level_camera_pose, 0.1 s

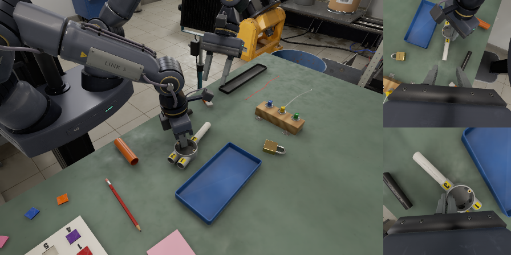R -23 498 481, 13 99 4, 31 0 -95, 4. L 68 370 615, -22 86 -45, -89 0 45, 45. Camera 521, 0 68 74, 100 0 0
R494624370513599504531500405004 L517593404478586455411500545045

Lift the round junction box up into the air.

R494617370514599504531500405000 L515594400477586455411500545045
